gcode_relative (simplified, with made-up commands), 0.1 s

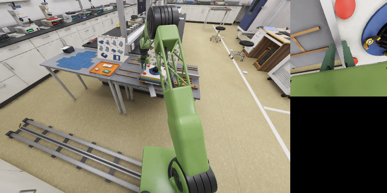R 944 298 98, 0 -1 -100, -21 -98 1, 22. Base. Head 5 49. Camera 18 202 704, 66 6 -75, 9 -100 0

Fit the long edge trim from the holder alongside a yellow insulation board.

G91 G1 X0.0 Y0.0 Z0.0 A0.0 B0.0 C0.0 S33.0
